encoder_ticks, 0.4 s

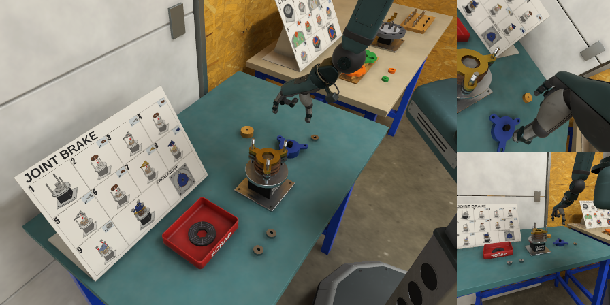R joints -54 42 127 -27 -8, 332 388 174, 8 -3 -100, 49 87 1, 56, tips 15 -1 124, 15 95 126, 6 44 74. Torso joints 811. Base. Camera -464 643 790, 73 -7 -69, -10 -100 0
1436,2525,3497,1737,1954,56,15,-1,124,15,95,126,6,44,74,811,0,0,2048

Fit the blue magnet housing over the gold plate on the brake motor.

1479,2691,3422,1643,1951,56,15,-1,124,15,95,126,6,44,74,811,0,0,2048
